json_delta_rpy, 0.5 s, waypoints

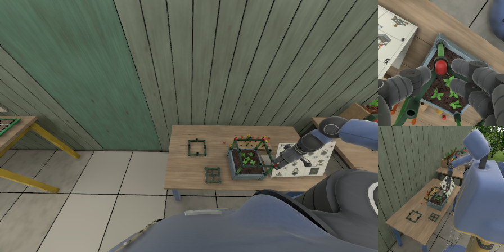R 328 -648 286, 6 2 -100, -25 97 1, 26, tips 0 -25 177, 15 23 178, -15 23 178. Base. Camera 127 -29 1037, 64 -15 -76, -23 -97 -1

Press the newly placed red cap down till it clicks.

{"arm": {"position": {"x": -5.4, "y": 26.3, "z": 0.9}, "rotation": {"roll": -1.9, "pitch": 3.5, "yaw": 0.0}, "thumb": {"thumb_x": 0.0, "thumb_y": -0.4, "thumb_z": -0.1}, "index": {"index_x": 0.0, "index_y": 0.2, "index_z": -0.1}, "middle": {"middle_x": 0.0, "middle_y": 0.2, "middle_z": -0.1}}}
